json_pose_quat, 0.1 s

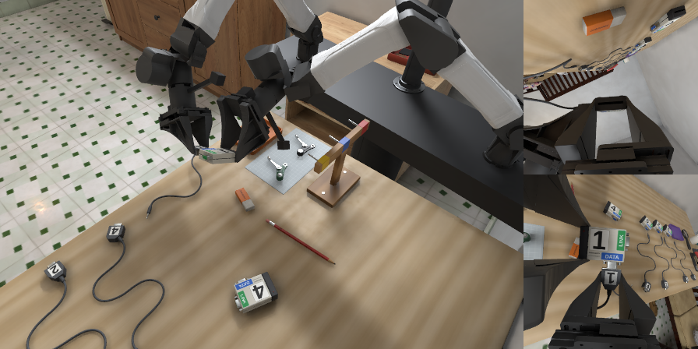R 577 -142 126, 40 64 -66, 89 -12 43, 30. L 533 -86 119, 97 14 -20, -6 94 33, 49. Camera 835 342 636, -45 -49 -75, -74 67 0
{"right": {"position": [0.577, -0.142, 0.126], "rotation": [0.083, -0.628, -0.658, -0.406], "gripper": 0.030}, "left": {"position": [0.533, -0.086, 0.119], "rotation": [0.613, 0.079, 0.772, 0.151], "gripper": 0.049}}

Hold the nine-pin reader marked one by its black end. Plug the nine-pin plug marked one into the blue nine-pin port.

{"right": {"position": [0.578, -0.142, 0.128], "rotation": [0.083, -0.626, -0.659, -0.408], "gripper": 0.025}, "left": {"position": [0.534, -0.087, 0.120], "rotation": [0.615, 0.077, 0.770, 0.149], "gripper": 0.045}}
